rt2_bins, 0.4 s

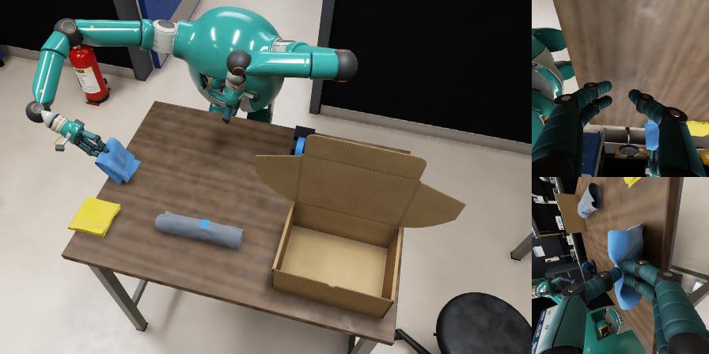R 565 -274 90, 6 86 -50, -3 -50 -87, 0, tips 0 -6 141, 12 8 144, -12 9 144. L 377 106 174, -4 -20 -98, 100 -1 -4, 23, tips 0 21 146, 12 -20 147, -12 -19 147. Base. Camera 1321 470 1184, -58 -15 -80, -25 97 1

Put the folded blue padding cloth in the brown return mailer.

0 121 144 159 93 133 124 255 128 128 128 128 128 128 128 127 128 128 128 128 128 128 128 209 128 128 128 128 128 128 128 128 128 128 128 128
